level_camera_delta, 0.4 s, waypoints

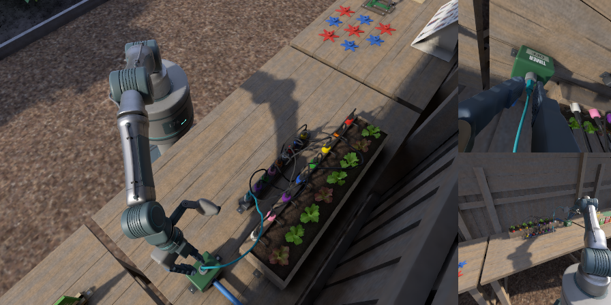R -98 861 151, 41 89 -20, 54 -6 84, 19. Base. Camera 987, -1 86 51, 100 1 0

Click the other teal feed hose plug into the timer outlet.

R456418531499486502500
